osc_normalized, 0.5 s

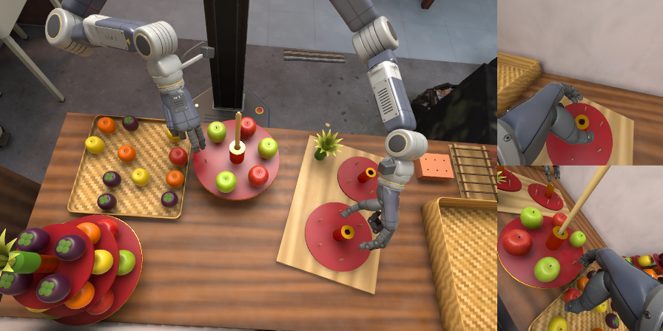R 472 -38 156, 0 0 -100, 90 44 0, 85, tips 15 -4 124, 24 96 125, 6 97 125, -10 40 64, -22 40 57. L 695 398 122, 33 -55 -77, -86 -51 0, 70, tips 15 -4 125, 24 -89 126, 7 -89 125, -10 -41 66, -22 -39 60. Base. Camera 820 94 809, -37 3 -93, -6 100 6

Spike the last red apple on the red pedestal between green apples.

[0.137, -0.322, -0.349, 0.003, 0.006, 0.349, -0.78, 0.000, 0.000, 0.000, 0.000, 0.000, 0.000, 0.000, 0.000, 0.000, 0.000, -0.001, 0.008, 0.006, -0.008, 0.006, -0.001, -0.002, 0.001, 0.000, 0.000, 0.000, -0.45, 0.000, 0.000, 0.000, 0.000, 0.000, 0.000, 0.000, 0.000, 0.000, 0.000, 0.000, 0.000, 0.000, 0.000, 0.000, 0.000, 0.000, 0.000]
